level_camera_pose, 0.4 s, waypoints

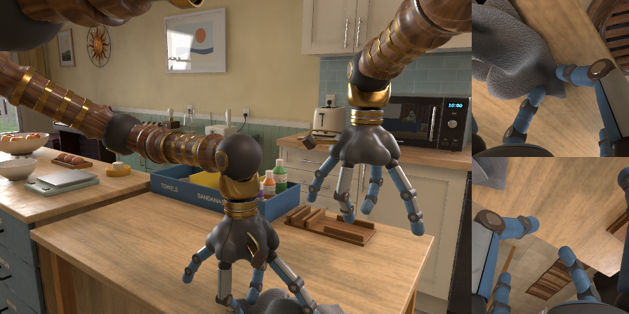R 254 268 665, 0 100 0, 74 0 68, 47, tips 0 -35 179, 116 0 177, 0 32 178, -116 0 177. L 16 415 566, 4 100 -3, -53 0 -85, 29, tips 0 25 179, 139 0 161, 0 -24 179, -139 0 161. Base. Camera 437, 0 23 97, 100 0 0
R563567416500600500574500568047t500500500i500500500m500500500r500500500 L504604391504600497447500415029t500500500i500500500m500500500r500500500 B500500500

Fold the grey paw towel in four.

R564567416500600500574500568047m500501500 L504605391504600497447500415030m500499500
